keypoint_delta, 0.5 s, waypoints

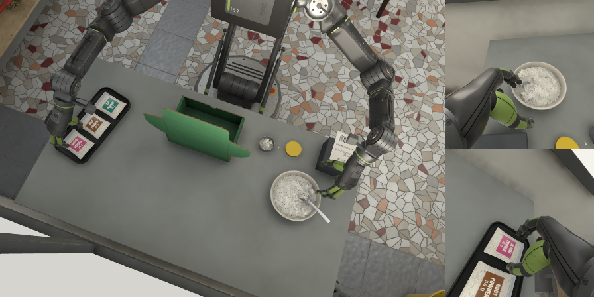R -479 1066 387, 0 100 0, -58 0 -82, 61, tips 15 9 124, 24 85 126, 6 85 125, -9 40 66, -21 39 60. L 370 1024 233, -52 85 13, 11 -8 99, 78, tips 15 0 125, 24 -93 125, 6 -94 125, -10 -40 66, -21 -39 59. Base. Camera 1134, 4 95 31, 100 -4 0

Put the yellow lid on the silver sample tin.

R500500500503500504497500497t500500500i500500500m500500500r500500500l500500500 L420503587631544476549525493t500501500i500500500m500500500r500500500l499499500 B500500500
